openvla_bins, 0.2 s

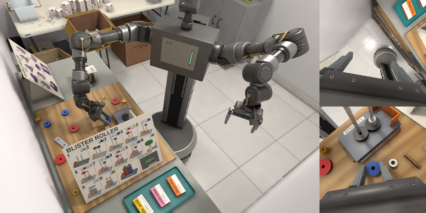R -313 77 1315, 51 54 67, 7 75 -66, 37. L 361 86 997, -8 66 75, -93 -33 19, 110. Base. Camera 1090, 8 -66 -75

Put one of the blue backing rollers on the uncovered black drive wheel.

132 117 116 128 130 130 0 128 128 128 128 128 128 255 128 128 128
